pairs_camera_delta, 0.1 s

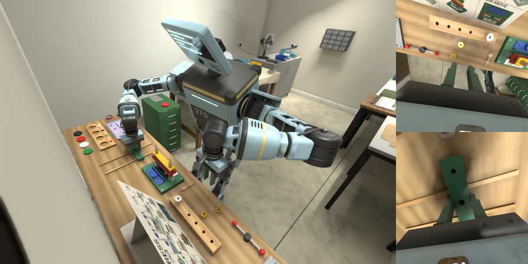R -368 111 1095, -5 81 59, 79 -32 52, 38. L 42 175 694, -5 82 58, -65 -46 60, 25. Base. Camera 761, 5 -82 -58

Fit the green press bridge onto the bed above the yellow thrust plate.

R: position x=+0 y=-10 z=-6 grip=-8 | L: position x=+0 y=+0 z=+0 | base forward=+0 left=+0 turn_left=+0.0
